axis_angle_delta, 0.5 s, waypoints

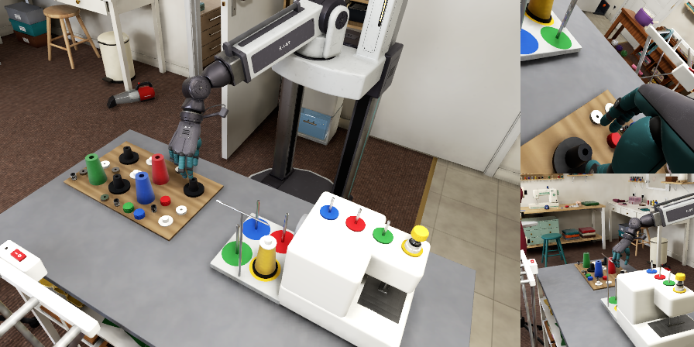R 612 -71 99, 1 0 -100, 92 38 1, 46, tips 15 17 122, 23 78 123, 6 78 123, -9 31 78, -19 32 71. Base. Camera 1201 523 798, -65 -39 -65, -56 82 6

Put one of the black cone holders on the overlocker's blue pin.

position: -0.1 -0.1 -1.4; gripper: 4.2; thumb: 0.0 0.3 0.0; index: 0.0 -0.1 0.0; middle: 0.0 -0.2 0.0; ring: 0.0 0.0 0.0; little: 0.0 0.0 0.1
base: 0.0 0.0 0.0
